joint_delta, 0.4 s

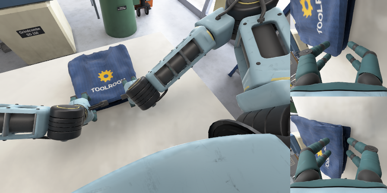R joints 105 34 -121 138 -135 78 114, 411 -94 89, 60 0 -80, -80 0 -60, 41, tips 19 -29 131, 19 28 131, -19 29 131, -19 -28 131. L joints 111 32 -126 138 -134 74 -63, 411 95 90, 60 0 -80, -80 0 -60, 41, tips 19 29 131, 19 -28 131, -19 -28 131, -19 29 131. Torso joints 677. Base. Camera 116 -27 541, 47 -21 -86, -40 -92 0

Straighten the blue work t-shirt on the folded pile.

R526522545496635481433505t500498500i500503500m500502500r500498500 L537529535499637466426505t500502500i500497500m500497500r500502500 B500500500
